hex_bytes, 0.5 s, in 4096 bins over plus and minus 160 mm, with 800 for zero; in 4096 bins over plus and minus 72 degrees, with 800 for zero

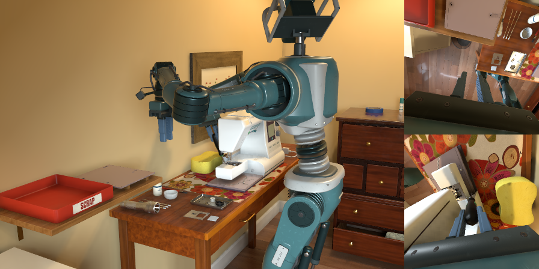R 58 431 1911, 32 95 -2, -75 27 60, 25. L -120 285 1293, 0 100 0, 51 0 86, 23. Base. Camera 1382, 0 21 98, 100 2 0

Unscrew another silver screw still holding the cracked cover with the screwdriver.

7F780182D7FF7FBC05FF5800800800800800800C9C800800800
